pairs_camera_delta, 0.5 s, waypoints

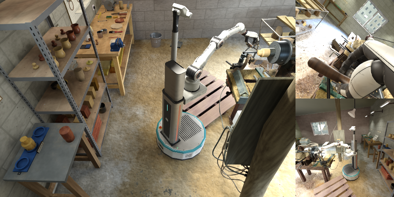R 1165 -607 2035, 35 70 63, 94 -29 -20, 26, tips 21 39 177, 30 86 178, 6 86 177, -18 82 172, -39 84 155. Base. Camera 1387, -5 -69 -72

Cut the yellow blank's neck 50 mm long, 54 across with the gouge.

position x=+1 y=+4 z=-3 rotation rx=-0.3 ry=+0.0 rz=+0.1 grip=-15 thumb thumb_x=-7 thumb_y=+28 thumb_z=-9 index index_x=-1 index_y=-14 index_z=-5 middle middle_x=+1 middle_y=-8 middle_z=-3 ring ring_x=+1 ring_y=-5 ring_z=-2 | base forward=+0 left=+0 turn_left=+0.0
